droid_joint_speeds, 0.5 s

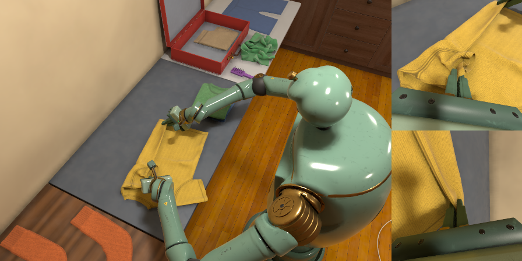R joints 70 27 -81 79 34 -57 -9, 691 -131 805, 76 10 -64, 64 8 77, 3. L joints 54 43 -62 98 61 -51 -168, 594 147 806, 56 -44 -70, -74 -65 -17, 3. Torso joints 269. Base. Camera 181 622 1862, 27 -57 -78, -90 -44 1

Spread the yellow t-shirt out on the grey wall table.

[0.05, -0.01, -0.06, -0.04, 0.00, 0.05, 0.02, 0.85, 0.01, 0.00, -0.01, -0.03, 0.04, 0.01, -0.04, 0.83, 0.002, 0.000, 0.000, 0.000]
